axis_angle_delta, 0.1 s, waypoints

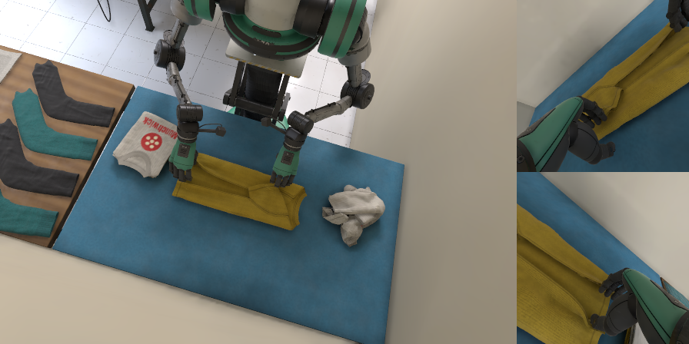R 488 -125 40, 0 1 -100, 100 3 1, 41, tips 15 19 125, 21 75 126, 4 75 126, -13 75 122, -28 77 109. L 409 161 39, 0 0 -100, -100 2 0, 41, tips 15 -19 124, 21 -75 125, 4 -75 125, -12 -75 122, -27 -77 109. Base. Camera 807 115 1031, -36 -2 -93, -28 96 9

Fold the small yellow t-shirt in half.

right position: -0.8 0.4 0.8; rotation: -0.16 0.22 0.96 0.5; gripper: 4.1; thumb: 0.0 0.0 0.0; index: 0.0 0.0 0.0; middle: 0.0 0.0 0.0; ring: -0.1 0.0 0.0; little: 0.0 0.0 0.0
left position: -0.2 0.3 0.8; rotation: -0.04 0.01 -1.00 2.8; gripper: 4.1; thumb: 0.0 0.0 0.0; index: 0.0 0.0 0.0; middle: 0.0 0.0 0.0; ring: 0.0 0.0 0.0; little: 0.0 0.0 0.0
base: 0.1 0.0 0.0
